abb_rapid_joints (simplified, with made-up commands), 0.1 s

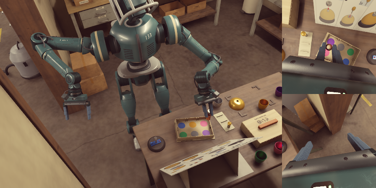R joints 24 110 -35 137 -119 52 68, 381 -406 206, 56 -15 -82, -26 -97 1, 110. L joints 34 42 -28 113 -143 95 39, 514 272 138, 49 4 -87, 7 -100 -1, 20. Torso joints 424. Base. Camera 1180 -122 1145, -67 6 -74, 21 97 -11
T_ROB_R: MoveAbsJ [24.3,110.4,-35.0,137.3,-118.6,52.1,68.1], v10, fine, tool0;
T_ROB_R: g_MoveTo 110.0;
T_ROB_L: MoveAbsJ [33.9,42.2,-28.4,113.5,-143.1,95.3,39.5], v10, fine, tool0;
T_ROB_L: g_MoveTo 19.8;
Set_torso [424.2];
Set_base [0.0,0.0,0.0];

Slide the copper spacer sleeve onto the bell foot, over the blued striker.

T_ROB_R: MoveAbsJ [24.3,110.5,-35.1,137.2,-118.6,52.0,68.1], v10, fine, tool0;
T_ROB_L: MoveAbsJ [37.3,36.6,-33.6,113.5,-144.3,96.6,38.9], v400, fine, tool0;
T_ROB_L: g_MoveTo 10.0;
